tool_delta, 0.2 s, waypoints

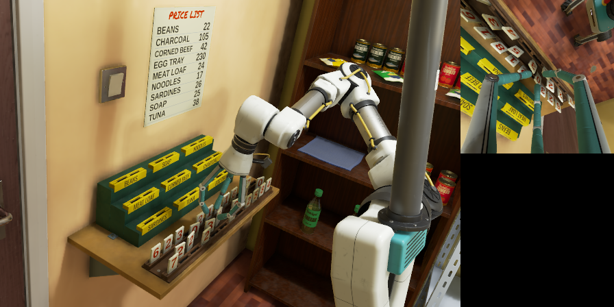R 65 609 928, -18 98 10, -20 6 -98, 28, tips 0 -21 199, 18 10 200, -18 10 200. Base. Camera 711, 7 43 90, 99 -17 0

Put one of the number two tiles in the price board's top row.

R498526525499502480499t500500500i500500500m500500500
